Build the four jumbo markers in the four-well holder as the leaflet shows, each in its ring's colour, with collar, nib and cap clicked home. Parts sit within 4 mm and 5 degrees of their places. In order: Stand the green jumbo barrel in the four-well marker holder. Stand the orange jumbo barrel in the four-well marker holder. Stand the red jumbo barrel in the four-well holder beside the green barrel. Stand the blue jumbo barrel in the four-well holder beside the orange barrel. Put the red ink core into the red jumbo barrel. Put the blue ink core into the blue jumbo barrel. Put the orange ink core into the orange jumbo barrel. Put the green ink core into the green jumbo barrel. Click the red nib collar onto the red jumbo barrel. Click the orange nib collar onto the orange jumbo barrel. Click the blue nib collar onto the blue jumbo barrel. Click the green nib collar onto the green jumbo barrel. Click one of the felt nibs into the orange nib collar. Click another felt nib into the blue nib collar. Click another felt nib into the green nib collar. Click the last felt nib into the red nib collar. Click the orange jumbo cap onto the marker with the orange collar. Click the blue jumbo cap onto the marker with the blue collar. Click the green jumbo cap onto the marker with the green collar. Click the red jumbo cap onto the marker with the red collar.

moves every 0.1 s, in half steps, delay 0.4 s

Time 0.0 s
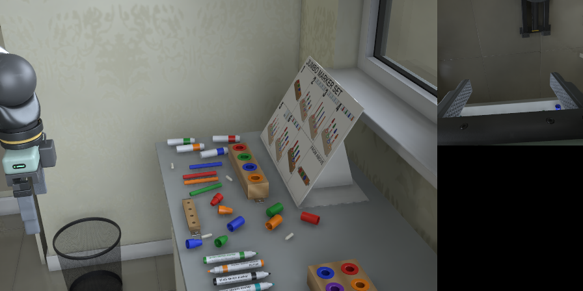C527 R428624437500600500480500598110e350535472

hold
B504500504
B513500514
B525500528
B538500542
B548498552
B554496560
B558494566
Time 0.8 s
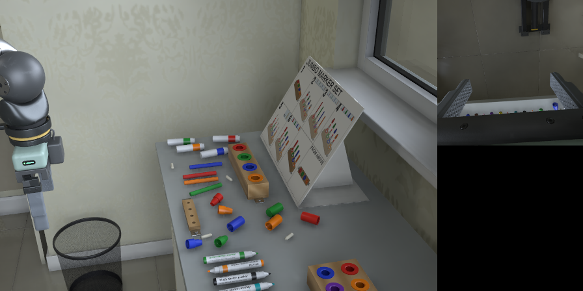C527 R433623441500600500477500597110e353535473

B559490568
B557487567
B552486563
B545485557
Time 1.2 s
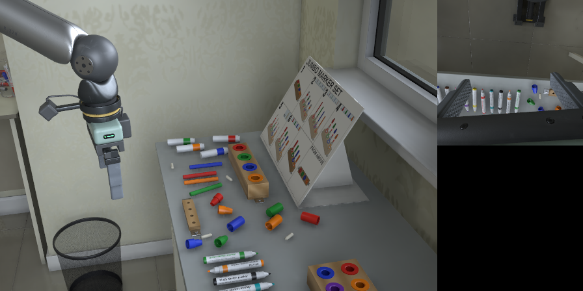C527 R458624465500600500461500592110e372535482

B535486547
B526489535
B516492522
B506497509
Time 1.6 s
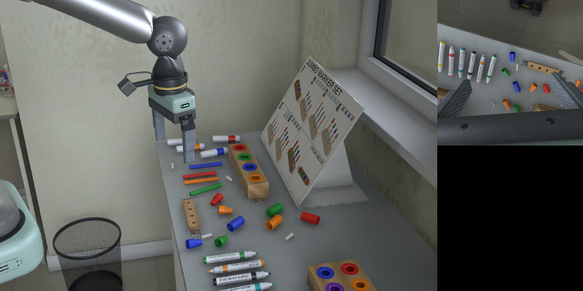C527 R484624494500600500443500582110e396535494

hold
hold
hold
hold
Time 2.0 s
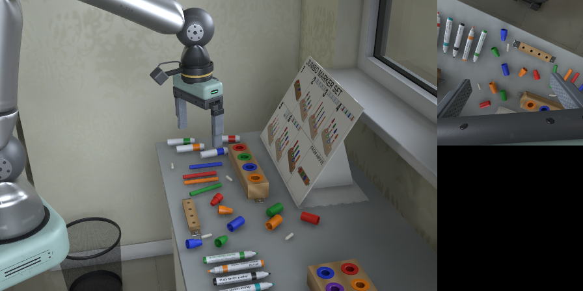C527 R494624507500600500435500576110e408535500

hold
hold
R499506514
R498514532
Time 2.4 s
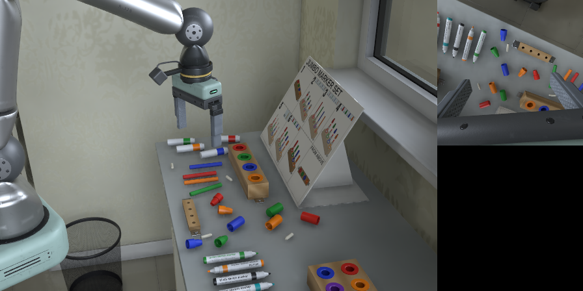C527 R493624507500600500436500576110e408535500

R495526560499502502500
R494536585500504503500
R492544603501510506500
R491546611499514507460
R493548615498516509460
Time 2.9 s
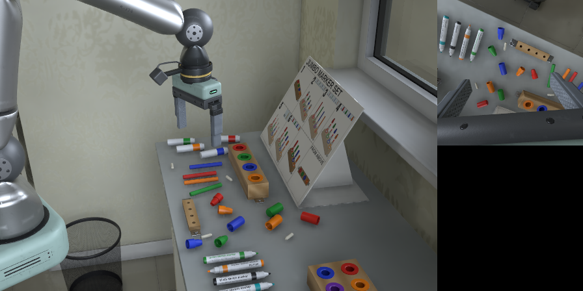C527 R493625510500600500435500576110e408535501

R490550615498518512460
R488550614498518512465
R490548612498516509500
R491548613498516509500
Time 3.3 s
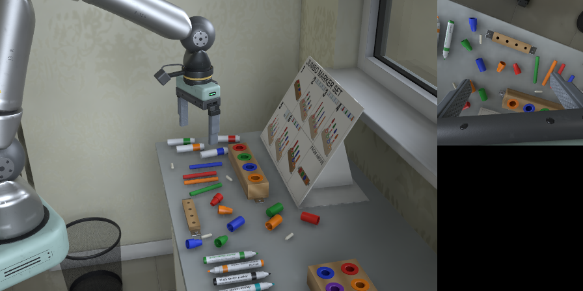C527 R491633529497600500440498580110e415538509

R491550613500516510500
R490550612498516509500
R490550612497516510500
R490550615497516510500
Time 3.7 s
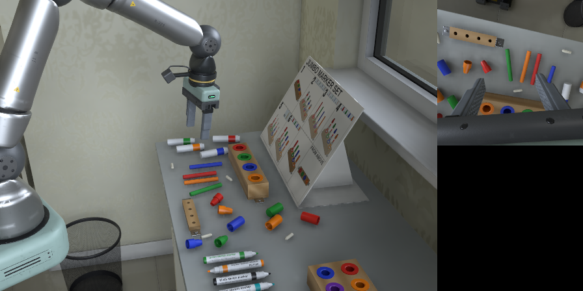C527 R489645558488599498453496588061e424545523

R490552612495516509500
R488552611495518509500
R490552612496520512500
R489552609494522513500
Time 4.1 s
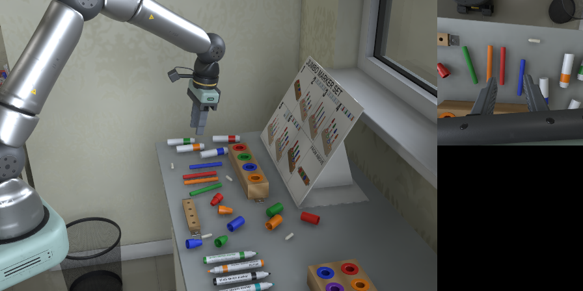C527 R487656583480598498465494593036e433557539

R489554604493522512500
R489546584494518511500
R491536557497512507500
R495522529
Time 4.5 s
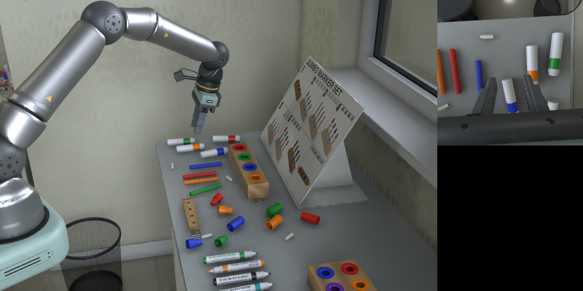C527 R484668608471596497479496598036e439576555

R498510512500502500500
hold
hold
hold
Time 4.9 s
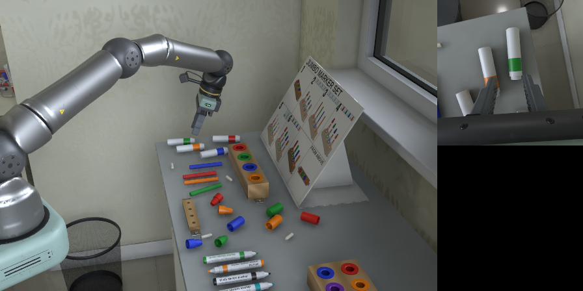C527 R482678627463593497492500600036e444599565

hold
R494514498
R487526497502498501500
R484530497
R487530497
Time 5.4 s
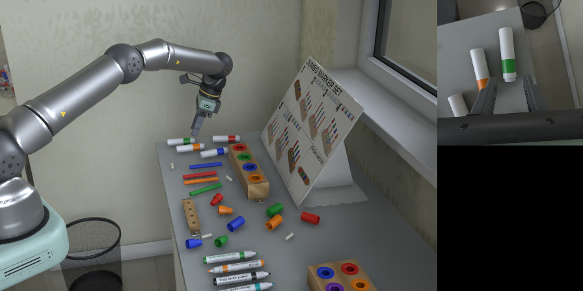C527 R482679628463593497493500600036e444602566

R488524498
R493518499
R496510499
R498506499
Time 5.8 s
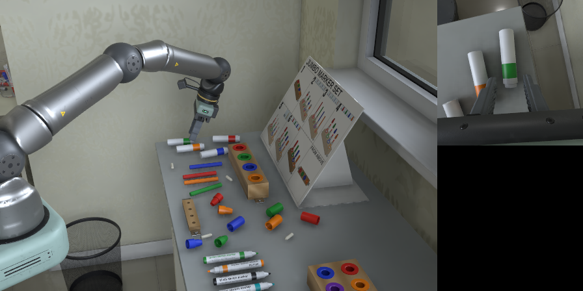C527 R479684628462593497492500600036e444601566

R500502500
R500500500500500500464
R500500500
hold
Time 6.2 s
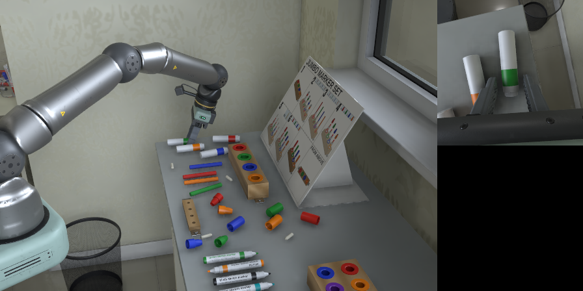C527 R478688628462593497492500600036e443601567

hold
hold
hold
hold
hold
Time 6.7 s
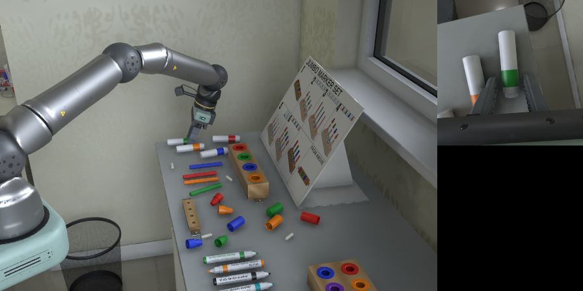C527 R477689628462593497492500600023e443601567

R500494500
R504484498499500494500
R513468487499500479500
R524456476497502462500
R540446460497504446500e421396496
R555444447496504435500
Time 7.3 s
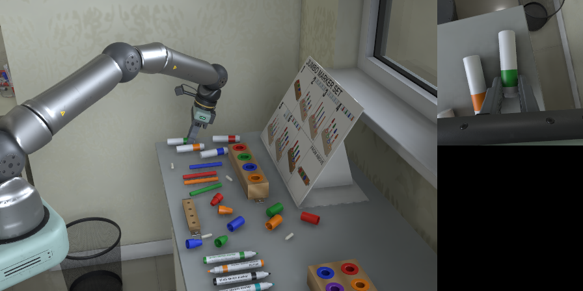C527 R478688627463593497492500600020e443601567

R568442431497504431500
R577442423499504430500
R581446419499504430500
R581452419498504432500
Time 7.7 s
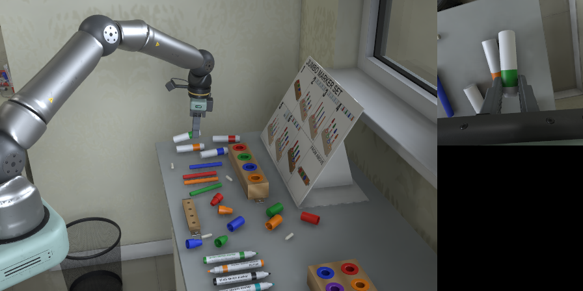C527 R485678621495600496495504600020e432584566

R582458420501504432500
R577464423502504430500
R563472438501502434500
R550480453503502438500
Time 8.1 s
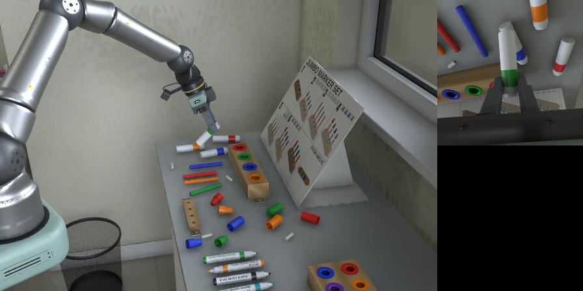C527 R501666604545589495501505600020e413567563

R539488464503502448500
R525496479502500466500
R514504486499500482500
R505510494
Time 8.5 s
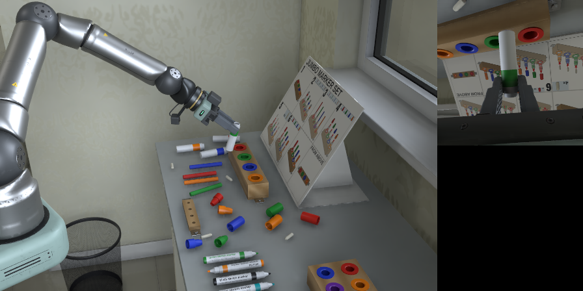C527 R517659588582557495505502600020e393577574

R501508498500500497500
hold
hold
hold
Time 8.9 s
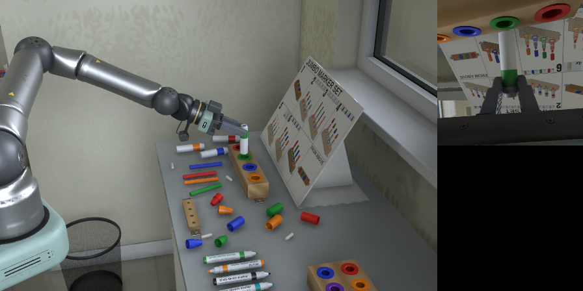C527 R521658583592538495505500600020e383601585

R500506500
R500510500499498502500
R500510500
R500510500
R500510500
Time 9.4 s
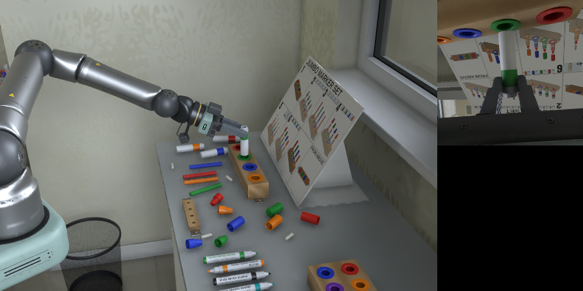C527 R521659583593537495505500600020e383604586

R500510500
hold
hold
R500500500
